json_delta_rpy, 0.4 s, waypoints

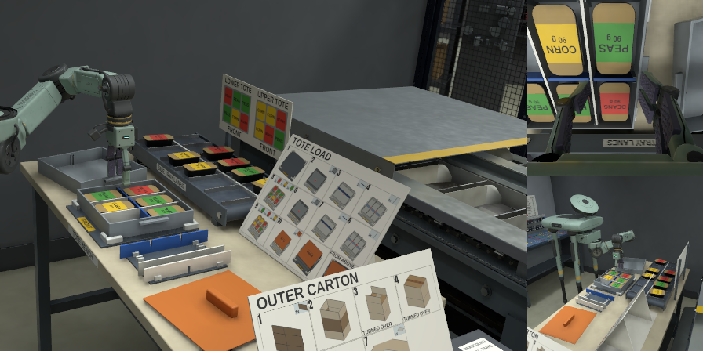R 533 -113 919, 4 0 -100, 0 100 0, 68. Base. Camera -78 -1677 1549, 54 77 -34, 84 -54 9

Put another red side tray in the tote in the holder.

{"arm": {"position": {"x": 153.4, "y": 6.6, "z": 18.7}, "rotation": {"roll": 0.4, "pitch": -6.3, "yaw": -0.5}}, "base": {"forward": 0.1, "left": 0.0, "turn_left": 0.0}}
